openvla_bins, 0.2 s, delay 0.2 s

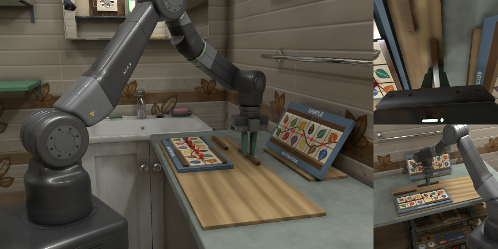R 199 88 1133, 1 98 22, 98 -5 21, 14. Base. Camera 1215, -1 -98 -22

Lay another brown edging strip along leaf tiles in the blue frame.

128 122 127 128 128 128 24 128 128 128
